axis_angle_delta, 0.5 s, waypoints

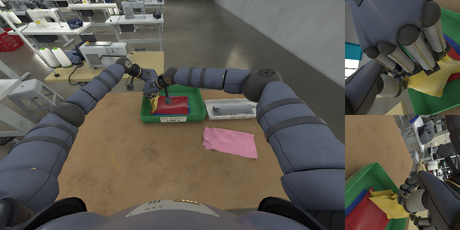R 621 115 161, 46 4 -89, -6 100 2, 0, tips 16 44 122, 22 58 125, 5 58 125, -13 54 122, -27 56 109. L 722 122 161, 45 1 -89, -7 100 -3, 0, tips 16 -44 122, 21 -58 125, 4 -58 124, -13 -54 122, -27 -56 109. Base. Head 0 52. Camera 125 0 620, 61 0 -79, 0 -100 0

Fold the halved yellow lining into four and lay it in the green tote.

right position: 0.2 -2.2 -1.5; rotation: 0.03 1.00 -0.04 0.5; thumb: 0.2 1.2 -0.5; index: -0.1 -0.8 -0.3; middle: -0.1 -0.3 -0.2; ring: 0.0 0.1 0.0; little: 0.0 0.1 0.0
left position: 0.1 -2.3 -1.6; rotation: 0.01 1.00 -0.09 0.5; thumb: 0.1 -1.3 -0.5; index: -0.1 0.8 -0.4; middle: 0.0 0.3 -0.1; ring: 0.0 -0.1 0.0; little: 0.0 -0.1 0.0
base: 0.0 0.0 0.0
